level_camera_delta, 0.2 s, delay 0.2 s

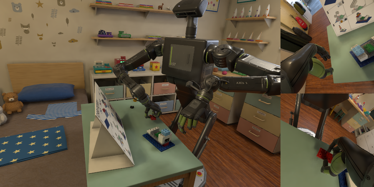R 102 518 938, 0 100 0, 98 0 18, 16, tips 17 24 107, 18 66 108, 6 45 63, -10 42 56, -22 41 51. L 222 396 639, 1 100 0, 82 -1 58, 30, tips 15 -24 124, 23 -69 125, 7 -70 126, -10 -40 66, -22 -39 59. Base. Camera 553, 1 35 94, 100 -4 0

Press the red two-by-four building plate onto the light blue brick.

R510461459502527499484t500513494i503484492m500499501r500500500l500500500 L500500500500500500500t500500500i500500500r500500500l500501499 B500500500
